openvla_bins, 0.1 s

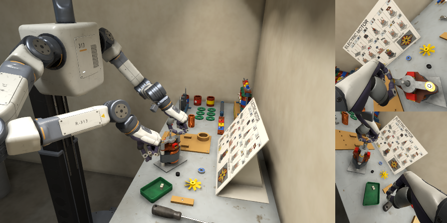R -63 163 808, -1 92 39, 96 -10 27, 0, tips 13 38 123, 19 48 125, 7 44 68, -10 41 61, -21 40 55. L 49 105 1055, 1 88 47, -98 -10 20, 1, tips 17 -35 106, 18 -57 108, 6 -45 63, -10 -42 56, -22 -42 51. Base. Camera 644, -1 -92 -39

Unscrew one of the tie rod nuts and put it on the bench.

128 128 128 128 128 128 0 128 128 128 128 128 128 128 128 128 128 128 128 128 128 128 128 128 128 128 163 144 15 128 128 128 128 128 128 128 128 128 128 128 128 128 128 128 128 128 128
